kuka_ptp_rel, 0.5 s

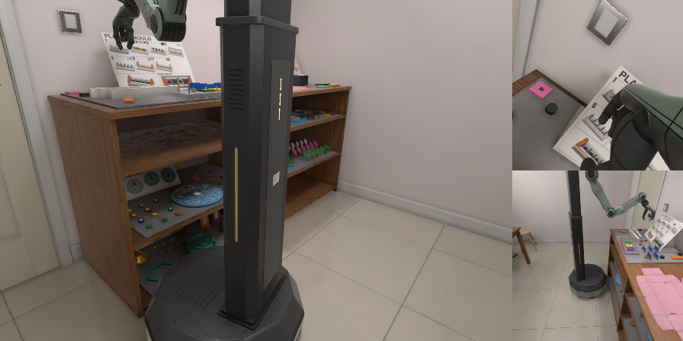R joints 26 26 101 6 -90 -8, 658 -241 1091, -1 0 -100, 96 -28 -1, 41, tips 20 15 142, 20 98 144, 8 53 89, -13 48 79. Torso joints 785. Base. Camera -483 756 1045, 41 -84 -35, -89 -45 2

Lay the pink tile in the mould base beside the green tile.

PTP_REL {A1 -9.93, A2 8.22, A3 -15.56, A4 -5.60, A5 7.96, A6 7.40}
